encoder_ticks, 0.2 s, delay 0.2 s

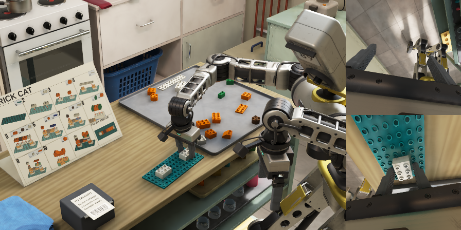R joints 89 29 -93 88 -89 98 13, 455 -145 28, -14 -15 -98, 73 -69 0, 40. L joints 5 121 19 105 127 -102 23, 319 377 283, 0 0 -100, 0 -100 0, 110. Torso joints 305. Base. Camera 632 1316 1081, -7 -85 -52, -100 9 0
3056,2378,988,3049,1040,3163,2191,40,2101,3428,2265,3244,3496,888,2313,110,305,0,0,2048

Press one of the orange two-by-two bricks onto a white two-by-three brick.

3090,2433,1014,3115,1070,3190,2224,40,2102,3428,2264,3246,3496,888,2314,110,306,0,0,2048
